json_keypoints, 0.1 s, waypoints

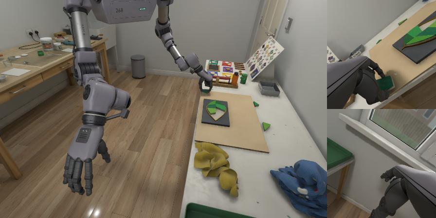R 575 -423 173, 14 -1 -99, 61 -79 10, 96, tips 15 -12 123, 26 105 124, 5 106 125, -16 106 122, -40 102 103. L 228 442 29, 2 1 -100, -78 -62 -2, 18, tips 14 -24 124, 23 -70 125, 5 -44 71, -11 -40 63, -27 -38 57. Base. Camera 960 -496 620, -66 52 -55, 61 79 2
{"right": {"points": [558.8, -421.3, 291.9, 539.5, -377.5, 167.5, 610.5, -468.6, 178.5], "thumb": [15.0, -12.0, 123.1], "index": [25.9, 105.4, 124.4], "middle": [5.0, 106.3, 125.3], "ring": [-16.1, 106.2, 121.7], "little": [-39.7, 102.0, 103.2]}, "left": {"points": [225.7, 440.4, 149.1, 213.2, 430.3, 28.7, 242.6, 453.9, 29.6], "thumb": [14.4, -24.2, 124.4], "index": [22.6, -70.3, 125.4], "middle": [5.0, -43.7, 70.6], "ring": [-11.4, -39.9, 62.8], "little": [-27.2, -38.0, 56.6]}, "base": [0.0, 0.0, 0.000]}

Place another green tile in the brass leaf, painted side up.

{"right": {"points": [558.9, -421.5, 291.7, 539.6, -377.7, 167.3, 610.6, -468.7, 178.3]}, "left": {"points": [227.5, 440.1, 162.1, 220.3, 434.7, 41.9, 238.3, 449.1, 42.4], "thumb": [15.5, -31.2, 123.2], "index": [21.6, -62.4, 123.9], "middle": [5.0, -43.7, 67.6], "ring": [-11.3, -40.0, 61.3], "little": [-27.2, -38.0, 55.0]}, "base": [-0.1, 0.3, 0.000]}
